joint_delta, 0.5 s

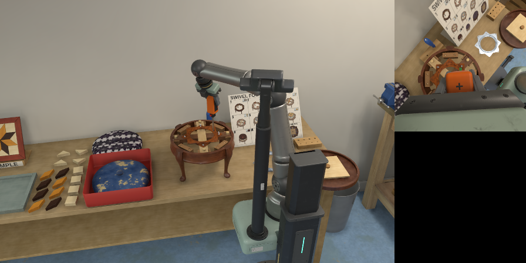R joints -21 10 22 81 -28 90 91, 456 225 398, 28 -31 -91, -74 -68 0, 42. Torso joints 408. Base. Camera -1094 515 1224, 84 -11 -53, -16 -99 -5

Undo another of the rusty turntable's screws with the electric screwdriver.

R428511535513494526606490 B500500500
